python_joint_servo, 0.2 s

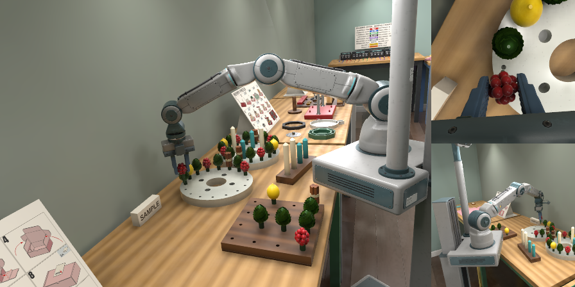R joints -47 64 14 50 -19 66 76, 496 546 112, 8 -3 -100, -26 -97 1, 34. Torso joints 613. Base. Camera -549 968 559, 83 -46 -31, -52 -85 -12
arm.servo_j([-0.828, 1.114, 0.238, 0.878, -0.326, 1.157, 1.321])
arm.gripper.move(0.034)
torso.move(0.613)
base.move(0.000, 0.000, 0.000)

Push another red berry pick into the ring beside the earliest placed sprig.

arm.servo_j([-0.828, 1.123, 0.236, 0.869, -0.328, 1.152, 1.319])
arm.gripper.move(0.025)
